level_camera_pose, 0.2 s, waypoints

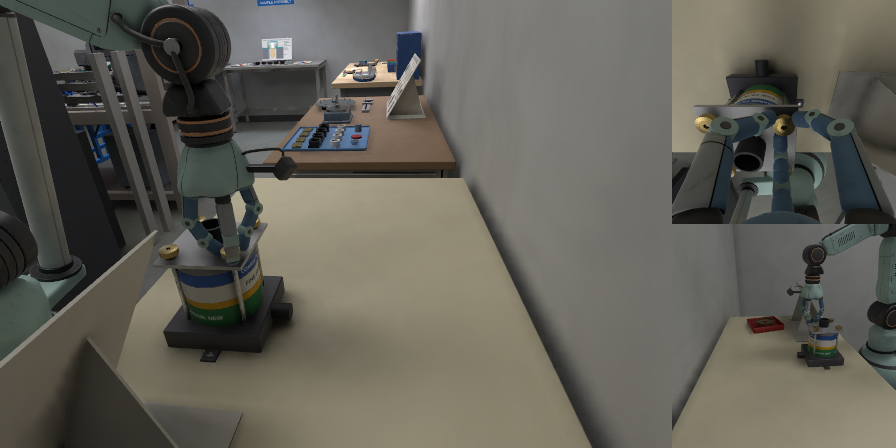R -157 263 438, -1 100 0, -60 0 -80, 22, tips 0 -18 146, 15 11 146, -19 6 146. Base. Camera 431, -2 47 88, 100 5 0
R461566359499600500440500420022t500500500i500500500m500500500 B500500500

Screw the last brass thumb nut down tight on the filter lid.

R461566359499600500483500402025t500498500i502502500m499501500
